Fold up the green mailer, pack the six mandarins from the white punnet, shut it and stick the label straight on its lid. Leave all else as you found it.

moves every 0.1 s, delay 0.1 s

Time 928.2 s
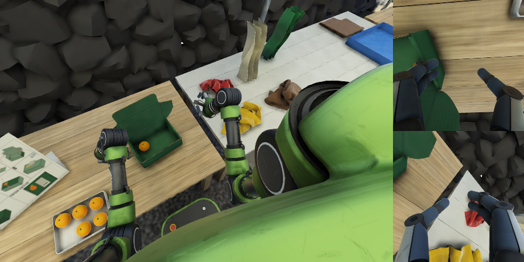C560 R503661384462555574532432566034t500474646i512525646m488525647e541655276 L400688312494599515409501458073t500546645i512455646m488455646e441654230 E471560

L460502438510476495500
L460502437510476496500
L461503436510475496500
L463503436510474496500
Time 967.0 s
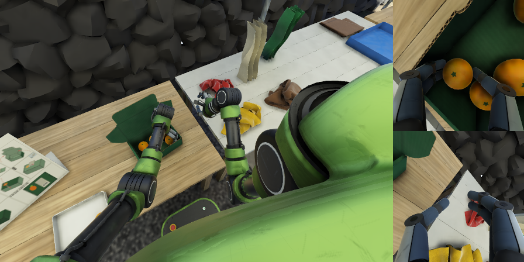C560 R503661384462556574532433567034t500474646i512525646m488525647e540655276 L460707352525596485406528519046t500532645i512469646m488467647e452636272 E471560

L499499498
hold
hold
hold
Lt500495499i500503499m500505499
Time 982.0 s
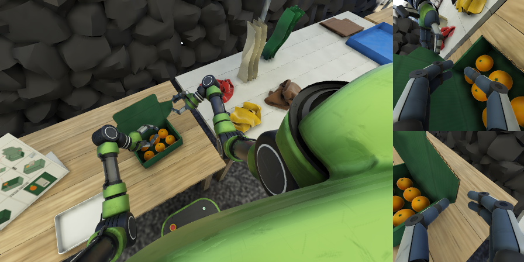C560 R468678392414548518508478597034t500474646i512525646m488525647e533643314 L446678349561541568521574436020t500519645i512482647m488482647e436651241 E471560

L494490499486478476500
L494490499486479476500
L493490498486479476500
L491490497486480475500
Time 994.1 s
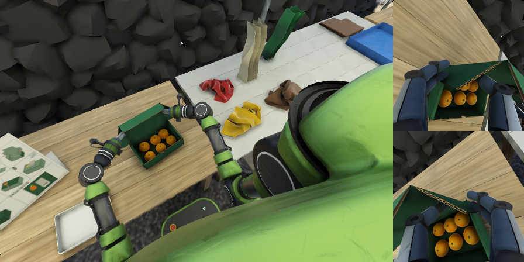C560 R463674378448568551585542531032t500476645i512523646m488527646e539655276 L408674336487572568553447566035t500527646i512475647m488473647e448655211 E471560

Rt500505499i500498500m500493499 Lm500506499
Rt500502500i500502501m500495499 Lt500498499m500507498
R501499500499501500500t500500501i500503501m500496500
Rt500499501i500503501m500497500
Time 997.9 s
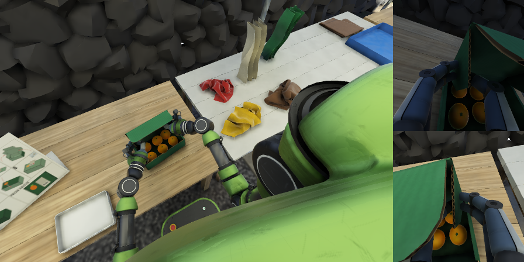C560 R465678366446550568581510557000t500493643i512508643m488508645e546655260 L423679332454532583583481553000t500508642i512493647m488491643e448652193 E471560

R511519490519495509500i500481490m500494497 L506520489512505515500
R511520491520495508500 L505522489512505516500
R509517494516496506500 L502518491510504513500
R504510497510498503500 Li500522489m500501500
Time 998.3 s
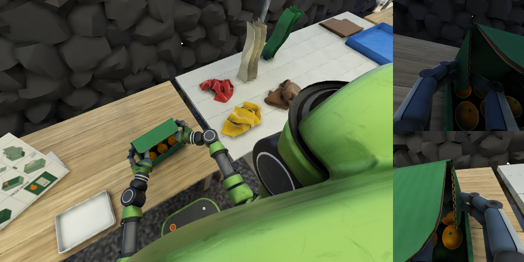C560 R468684363438528573577504564000t500493643i512508643m488508645e547654254 L425685328455511588588489547000t500508642i512494647m488491643e449651191 E471560

R501504499
hold
Ri500481489 L500502501500500500500
hold
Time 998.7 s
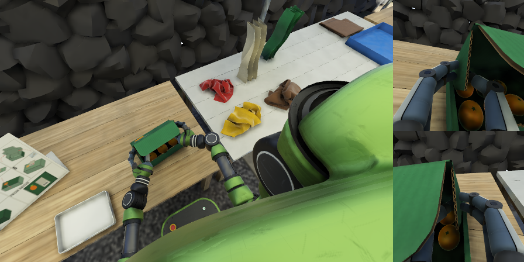C560 R469684362437524574577502564000t500493643i512507643m488508645e547654254 L425685327455508589588490546000t500508642i512494647m488490644e449651191 E471560

hold
Rt500509496m500495498
Rt500504498i500491496m500498499
R500501499t500499500i500500501m500501500
Rt500498500i500501500m500502500
Rt500497500i500502500m500503500 Lt500488494
Rt500496500i500503499m500503500
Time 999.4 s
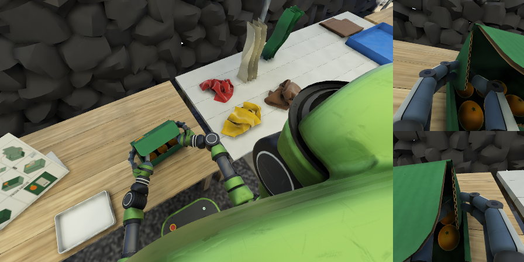C560 R469685362437525574577502564002t500491643i512510644m488511645e548653253 L425686327455508589588490546000t500508642i512494647m488490644e449651191 E471560

Rt500489501i500510501m500510500
Rt500481502i500523502m500520500
Rt500480502i500524503m500520501
Rt500485501i500514502m500514501
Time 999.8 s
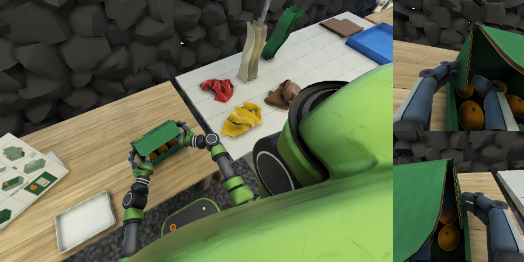C560 R469685362437525574577502564029t500478645i512524645m488524646e548653253 L425686327455508589588490546000t500508642i512494647m488490644e449651191 E471560

Rm500506501
hold
Lt500488493m500500501
hold
R501500499
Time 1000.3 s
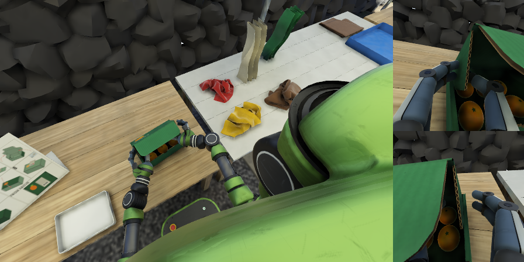C560 R469685362437525574577502564050t500466645i512533647m488533647e548653253 L425686327455508589588490546000t500508641i512494647m488490645e449651191 E471560

hold
R501499498
R506497493
R512495485
R520493476496501498500
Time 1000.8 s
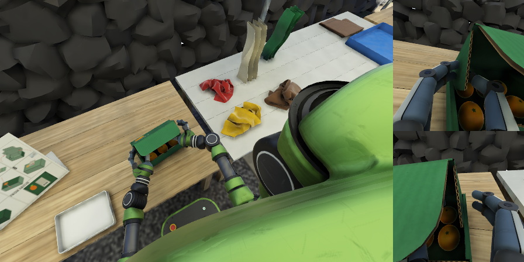C560 R470684360437525574577502564050t500466645i512533647m488533647e549653250 L425686327455508589588490546000t500508641i512494647m488490645e449651191 E471560

R524493467490503494500
R523491460482505490500
R521488456475506489500
R516479457471506492500
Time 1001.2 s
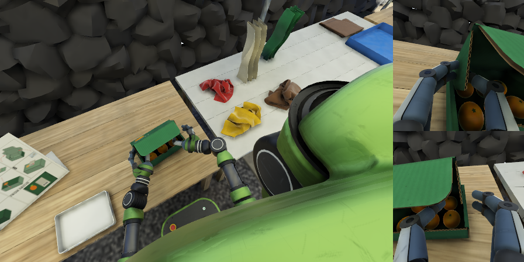C560 R478682348443541571579505561050t500466645i512533647m488533647e553649237 L425686328455508589588490546000t500508641i512494647m488490645e449651191 E471560

R512470462469507497500
R502462473469509501500
R489457486470511505500
R478460498471513508500
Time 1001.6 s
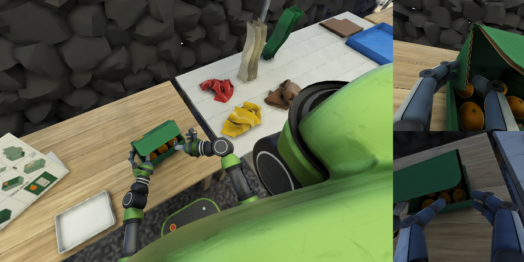C560 R481671336451567556585523548050t500466645i512533647m488533647e556647235 L425686328455508589588490546000t500509641i512495647m488490645e449651191 E471560

R472467506471515509500
R471476508471516509500
R472481506470515509500
R471487502470515508500
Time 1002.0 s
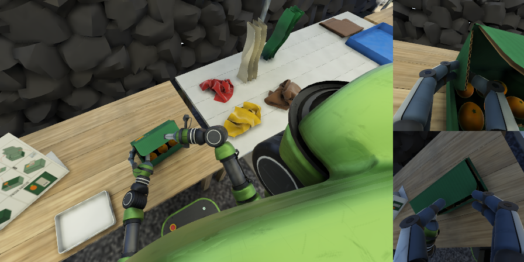C560 R472660337452579539588544519050t500466645i512533647m488533647e553652249 L425686327455508589588490546000t500509641i512495647m488490645e449651191 E471560

R469492499470515506500
R468497496470517503500
R468500494471517501500
R475502495477514500500
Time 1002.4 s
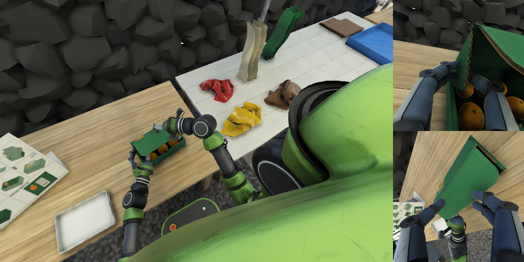C560 R462658336452585520585551489050t500466645i512533647m488533647e549654259 L425686327455508589588490546000t500509641i512495647m488490645e449651191 E471560

R486501497487508500500
hold
R500499499 Li500520491m500507496
hold
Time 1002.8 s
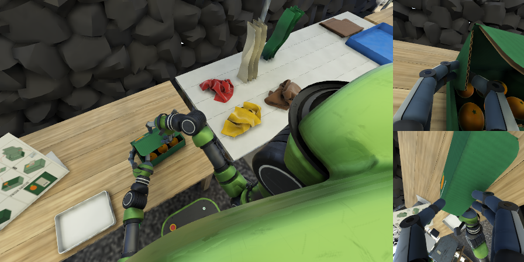C560 R456659335454588508583546468050t500466645i512533647m488533647e545655265 L425686327455508589588490546000t500509641i512495647m488490644e449651191 E471560

Li500520490m500505497
R500501501499503497500
R499504504498508493500 Lt500487493m500502499
R498508506498510492500
R498514506498508495500
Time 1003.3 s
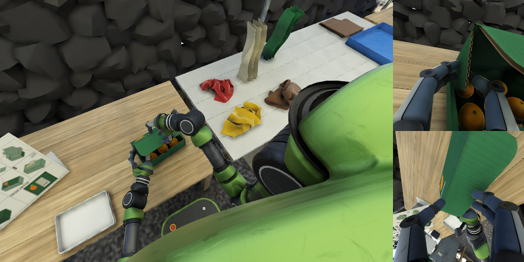C560 R455659336459591509583542463050t500466645i512533647m488533647e544655267 L425686327455508589588490546000t500509641i512495647m488491644e449651191 E471560

R498518504
R498521501
R499517499
hold
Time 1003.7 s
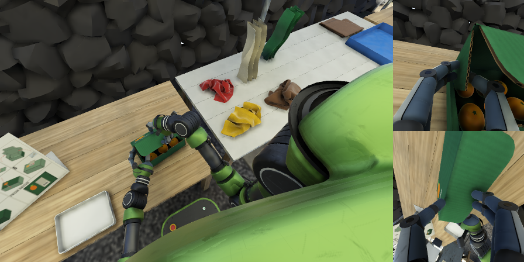C560 R455665337462592510582539458049t500466645i512532646m488533647e544655267 L425686327455508589588490546000t500509641i512495647m488491644e449651191 E471560

hold
Ri500501500 Lt500486492i500520489m500501500
Rt500499501
R500502500 Lt500487493i500520490
Lt500493497i500510496m500501500
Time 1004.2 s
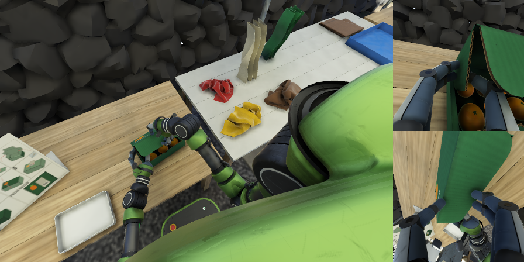C560 R454667337461592510582539458050t500466646i512533646m488533647e545655266 L425686327455508589588490546000t500509641i512495647m488491644e449651191 E471560

L501500500t500501500i500500501m500500499
Lt500502500i500498500m500498500
L501500500t500503500i500497500m500497500
Lt500503500i500497499m500496500
Rt500499500 L500500500t500508501i500489499m500493501
